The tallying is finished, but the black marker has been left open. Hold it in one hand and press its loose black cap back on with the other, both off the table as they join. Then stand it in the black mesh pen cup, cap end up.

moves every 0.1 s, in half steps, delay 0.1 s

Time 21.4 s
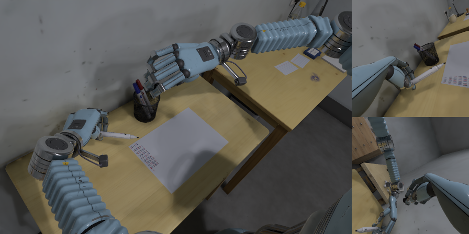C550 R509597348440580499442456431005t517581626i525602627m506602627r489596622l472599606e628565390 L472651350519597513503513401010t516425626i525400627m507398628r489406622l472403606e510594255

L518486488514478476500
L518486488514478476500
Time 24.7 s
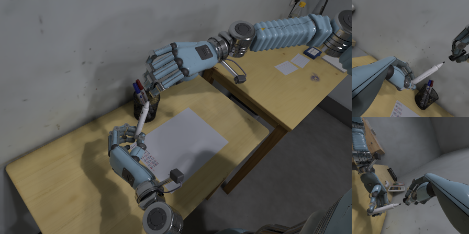C550 R508597349443582498441457431005t517581626i525602627m506602627r489596622l472599606e627564389 L498633339536527589593502462010t517426626i525400627m506399627r489406622l472403606e533623211

R493504507495496489500
R493504507497498491500
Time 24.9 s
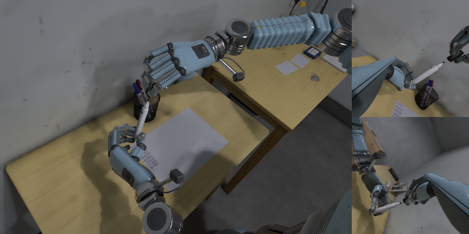C550 R507598349446584496441458431005t517581626i525602627m506602627r489596622l472599606e625563388 L498633339536527589593502462010t517426626i525400627m506399627r489406622l472403606e533623211

R492506504497498491500
R491510503497496491500
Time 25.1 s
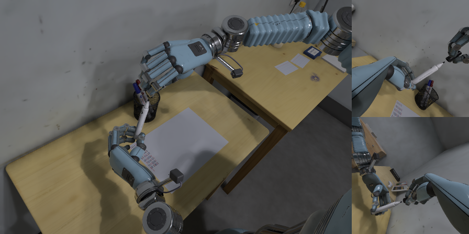C550 R507598350449586494440459431005t517581626i525602627m506602627r489596622l472599606e623562387 L498633339536527589593502462010t517426626i525400627m506399627r489406622l472403606e533623211

R493520500
R495528494498500499500
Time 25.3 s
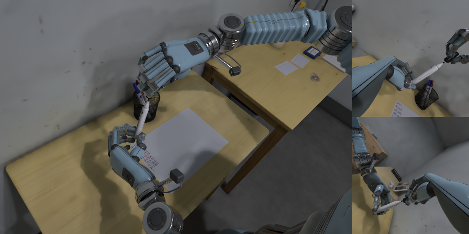C550 R506599350452588492439461431005t517581626i525602627m506602627r489596622l472599606e621562386 L498633339536527589593502462010t517426626i525400627m506399627r489406622l472403606e533623211

R497530491
R497532491
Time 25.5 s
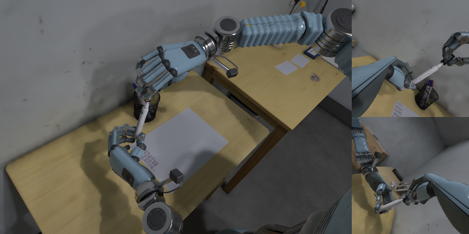C550 R505602350453588491439461431005t517581626i525602627m506602627r489596622l472599606e620564386 L498633339536527589593501462010t517426626i525400627m506399627r489406622l472403606e533623211

R496538488
R494534491
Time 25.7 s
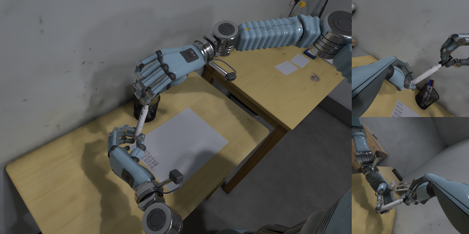C550 R505606348453588491439461431005t516581626i525602627m506602627r489596622l472599606e619566386 L498633339536527589592502462010t517426626i525400627m506399627r489406622l472403606e533623211

R497534491
R498536489
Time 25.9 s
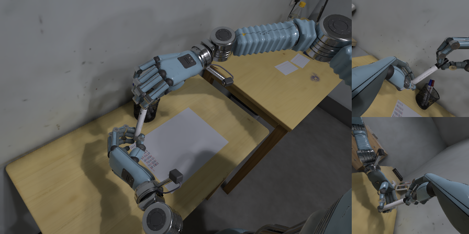C550 R504608348453588491439460431004t516581626i525602627m506601627r489596622l472599606e618568386 L498634338536528589593501463010t516426626i525400627m506399627r489406622l472403606e533623210

R500532490
Rt502517493i498488497m500494499 Lt502482492i498512497m500508498
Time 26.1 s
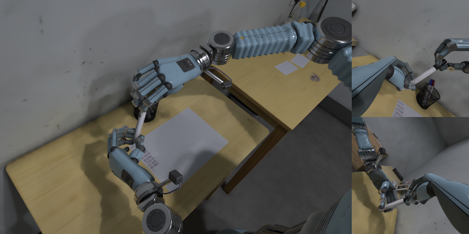C550 R504610347452587491439460431004t516581626i525602627m506601627r489596622l472599606e618570386 L498635338536528589593501463010t515426626i525400627m506400627r489406622l472403606e533623210

hold
hold
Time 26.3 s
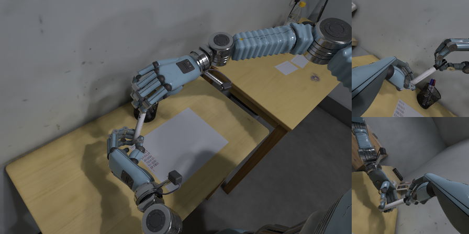C550 R504611347452587491439460431004t515581626i525602627m506602627r489596622l472599606e618570386 L498635338536528589593500463009t515426626i525400627m506399627r489405623l472403606e533624210

R499528494
R498536492
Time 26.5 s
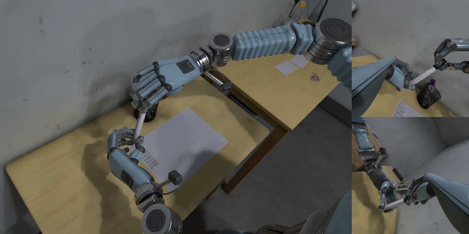C550 R504611347452587491439460431004t515582625i525602627m506603627r489596622l472599606e618570386 L498635338535528589593500463009t515426626i525400627m507399627r489405623l472403606e533624210

R498534492
hold
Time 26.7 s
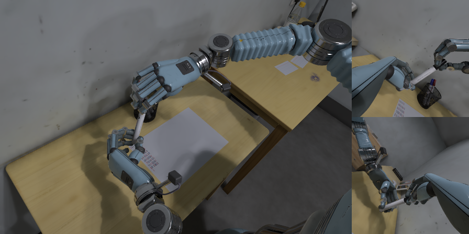C550 R503612347452587491439459432004t514583625i525603627m506603627r489596622l472599606e618571386 L498636338535528589593500463009t514425626i525400627m507399628r489405623l472403606e533624210

R500528493
hold
